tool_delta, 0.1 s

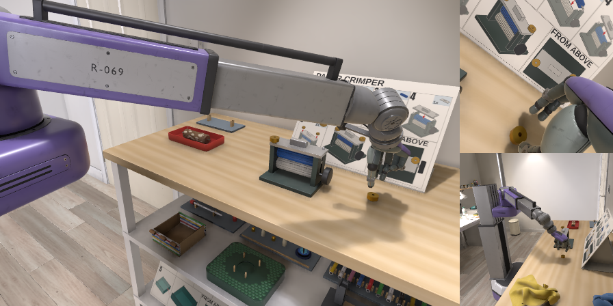R 368 357 653, -1 100 -1, 68 1 73, 40, tips 15 20 122, 24 75 123, 6 75 123, -9 31 78, -19 32 70. Base. Camera 421, 0 41 91, 100 -1 0

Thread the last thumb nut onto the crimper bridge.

R496503514499500484500t499500500m500500500r500500500l500500500 B500500500
